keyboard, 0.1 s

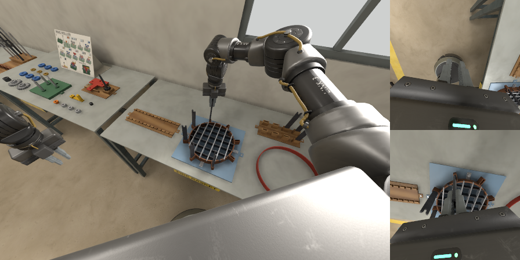R 94 514 566, 0 100 -1, 100 0 -2, 6. L -493 470 220, 0 100 0, 63 0 78, 18. Base. Head -15 53. Camera 693, 0 80 60, 100 0 0

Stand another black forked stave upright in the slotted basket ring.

R> f3 w1 x6
